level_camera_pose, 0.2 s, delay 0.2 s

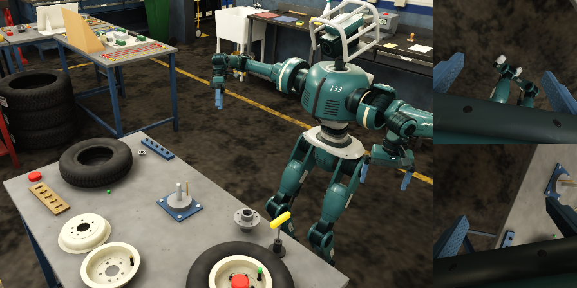R 18 681 1436, -1 85 -53, -10 -53 -84, 110. L 535 677 871, 0 100 0, -95 0 32, 110. Base. Camera 922, 0 53 85, 100 -1 0
R505670609499585447490447416110 L634669468500600500405500532110 B500500500

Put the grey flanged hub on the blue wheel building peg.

R508674586511575434475438425110
